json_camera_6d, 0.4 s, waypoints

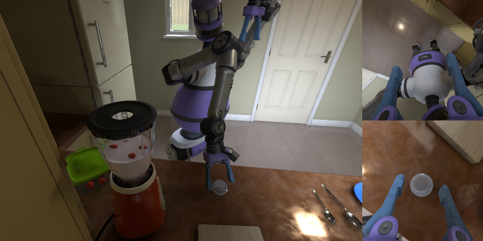R 144 228 677, 15 98 12, -93 19 -32, 80. L 305 -367 815, -1 86 50, -79 31 -53, 100. Camera 585, 0 -86 -51
{"right": {"position": [0.144, 0.228, 0.677], "rotation": [0.341, 0.063, -0.938, -0.927, 0.186, -0.324], "gripper": 0.080}, "left": {"position": [0.305, -0.367, 0.815], "rotation": [0.616, 0.401, -0.678, -0.788, 0.307, -0.534], "gripper": 0.100}}

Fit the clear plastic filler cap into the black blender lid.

{"right": {"position": [0.144, 0.234, 0.680], "rotation": [0.340, 0.060, -0.938, -0.927, 0.186, -0.324], "gripper": 0.080}, "left": {"position": [0.305, -0.368, 0.815], "rotation": [0.616, 0.401, -0.678, -0.788, 0.307, -0.534], "gripper": 0.100}}
